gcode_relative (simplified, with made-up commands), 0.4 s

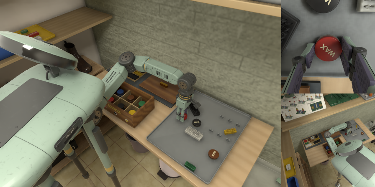R 483 -433 29, 0 0 -100, -95 30 0, 46. Base. Camera -213 -560 864, 64 35 -69, 41 -91 -8

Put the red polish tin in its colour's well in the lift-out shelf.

G91 G1 X0.0 Y0.0 Z7.2 A0.0 B0.0 C0.0 S36.8
